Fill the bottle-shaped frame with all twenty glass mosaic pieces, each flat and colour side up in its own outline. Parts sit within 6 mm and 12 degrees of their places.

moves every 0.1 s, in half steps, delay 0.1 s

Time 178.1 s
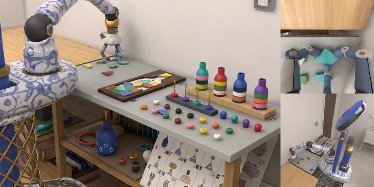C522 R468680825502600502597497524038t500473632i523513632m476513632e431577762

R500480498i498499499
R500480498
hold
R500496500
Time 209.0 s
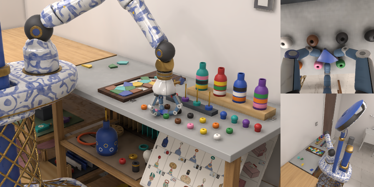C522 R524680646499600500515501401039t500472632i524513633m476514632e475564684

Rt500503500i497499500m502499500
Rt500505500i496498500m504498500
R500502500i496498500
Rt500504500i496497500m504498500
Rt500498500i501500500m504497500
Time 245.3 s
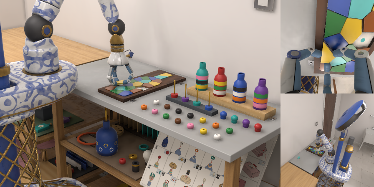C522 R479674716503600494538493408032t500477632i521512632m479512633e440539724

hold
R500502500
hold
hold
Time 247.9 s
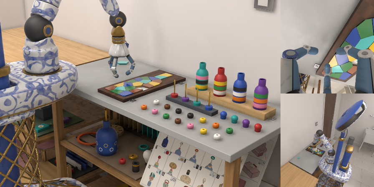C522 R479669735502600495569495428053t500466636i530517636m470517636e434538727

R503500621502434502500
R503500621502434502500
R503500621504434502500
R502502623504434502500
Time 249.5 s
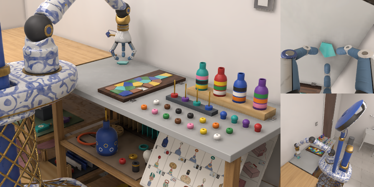C522 R482672806500600500586500551053t500466636i530517636m470517636e440565752

R498516498
R498522498
R498526500
R498522500500500498500
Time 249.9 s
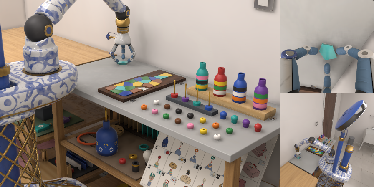C522 R481676806500600500586500551053t500466636i530517636m470517636e441566752

R500514500
R500506498
hold
hold
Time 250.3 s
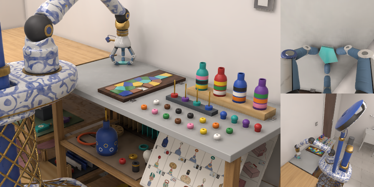C522 R481679806501600500586499551053t500466636i530517636m470517636e441568753

hold
R500502500t500506497i496498497m504498497
R500504500
R500504500t500504497m504498497
R500504500t500500499i497498499m503498499
Rt500497502i500499500m500499500
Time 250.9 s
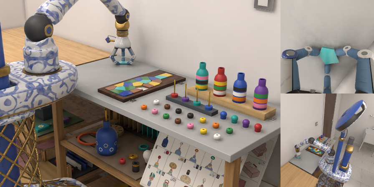C522 R481679806501600500586499551045t500470633i527516633m473516633e441568753

Rt500499501i498499499m502499499
hold
R500500500t500502497i496498498m504498498
R500494500
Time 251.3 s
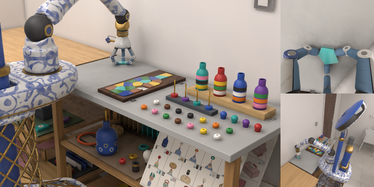C522 R481679806501600500586499551045t500469634i526515633m474515633e441568753

R500486500
R500480500
R500476498t500501500
R504464488500502500500
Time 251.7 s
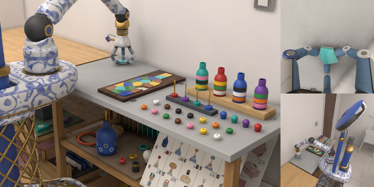C522 R481677806501600500586499551044t500469632i526514632m474514632e441567753

R506456472500504502500
R514468439500510502500
R522486408498514500500
R529496385498516500500
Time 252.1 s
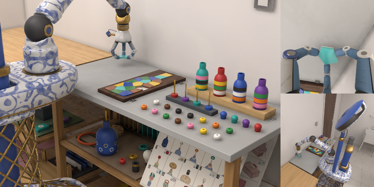C522 R483670800500600501588500548044t500469633i526514632m474514632e440560748

R530498375500518500500
R531498371500520502500
R531498371498520502500
R531500371498518500500
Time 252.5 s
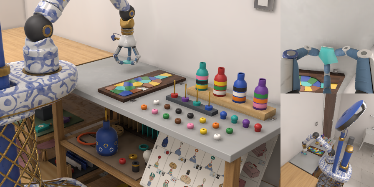C522 R489669773500600501593500536044t500469633i526514632m474514632e444549736

R531500371498518500500
R531502369498520502500
R533506371498520502500
R533508371498520500500
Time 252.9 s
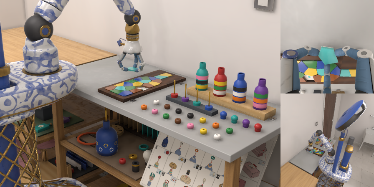C522 R495670745500600500598500522044t500469633i526514632m474514632e448544723

R530510373498518500500
R527512383500516500500
R524512394500516500500
R517506428498512500500
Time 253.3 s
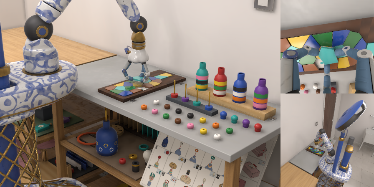C522 R501672718500600500600500509044t500469633i526514632m474514632e454543711

R509504461498506500500
R504502486
R501500496
R500498500
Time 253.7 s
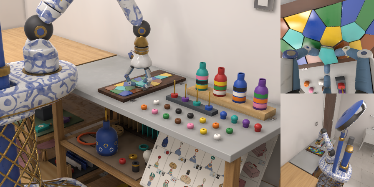C522 R503673708500600500600500503044t500469633i526514632m474514632e457543706

hold
hold
R502502498506500503500
R504506499512498504500
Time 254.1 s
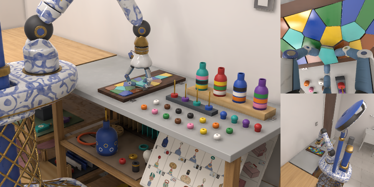C522 R503673708500600500600500503044t500469633i526514632m474514632e457543706

R504506499510498503500
R502504498
R500504500
R500504500i496498498m503499498
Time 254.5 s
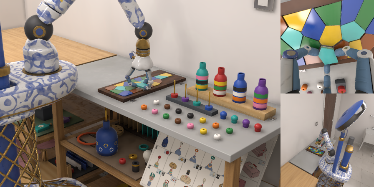C522 R504674707498600505600502504044t500469633i526514632m474514632e459544702

hold
hold
R500500500
hold
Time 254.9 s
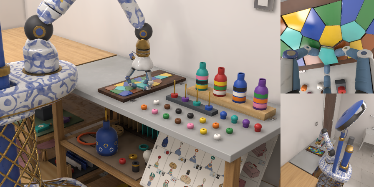C522 R504675707498600505600502504044t500469633i526514632m474514632e460545702

Rt500501500i498499499
Ri499500500m501500500
Rt500500501i501500500m499500500
Rt500499502i501501500m499501500
R500498500t500498502i501501500m499501501
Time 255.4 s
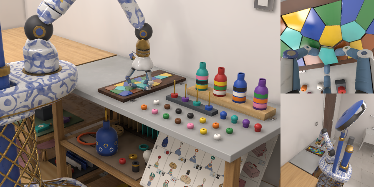C522 R504675707498600505600502504045t500468633i527515632m473515632e460545702

R500496500t500499500i502502502m498501502
R500494500t500499500m498501502
R498492500i502501502m498501502
R498490500m499501501
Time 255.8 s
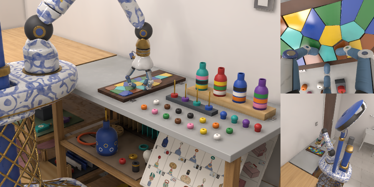C522 R504674707498600505600502504049t500467634i528516634m472516634e459545702

R500482500
R500476500
R500484500
hold
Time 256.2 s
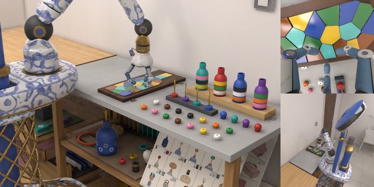C522 R504670707498600505600502504050t500467635i529516635m471516634e457542701

hold
R500498500
Rt500498502i502502503m497502503
R496492499t500494506i506504507m494504507
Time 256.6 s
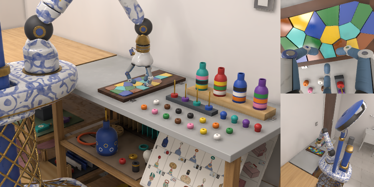C522 R504670707498600505600502504051t500467635i529516635m471516635e457542701

R490482499t500494507m495503507
R474460495498500498500
R457440490496500498500
R443430489496500499500
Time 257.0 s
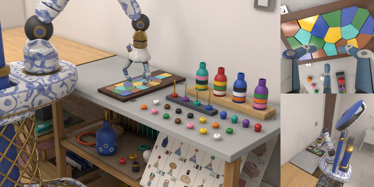C522 R500664707499600504600501504064t500461642i535520641m465520642e452539701

R437426488496500499500
R433424487496500499500
R433424485
R441428488496500501500
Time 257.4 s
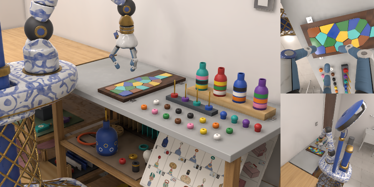C522 R487648704501600502600499504064t500460642i535520641m466520642e433527698

R451434490
R467452494
R482472496
R496488499
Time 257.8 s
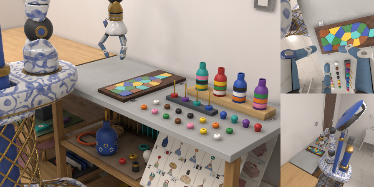C522 R477636702501600501600499504064t500460642i535520641m466520642e416522692

R500496500
hold
hold
hold
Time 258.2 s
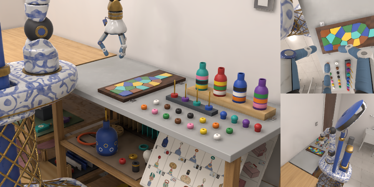C522 R477635702500600501600500504064t500460642i535520641m466520642e414521691

hold
hold
hold
hold
